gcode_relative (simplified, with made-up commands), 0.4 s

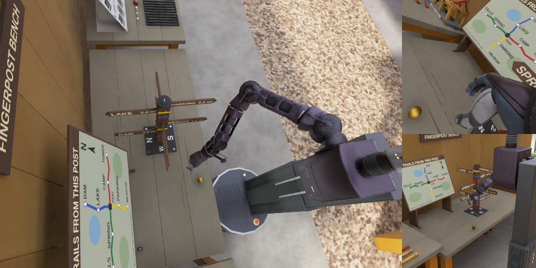R 464 -191 202, -1 2 -100, 93 38 0, 47, tips 13 9 105, 20 69 105, 5 69 106, -8 34 56, -18 33 50. Base. Camera 710 31 1303, -25 -32 -91, -96 19 20

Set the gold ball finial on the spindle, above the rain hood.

G91 G1 X-32.1 Y32.8 Z-75.3 A-0.5 B-0.2 C6.1 S47.4
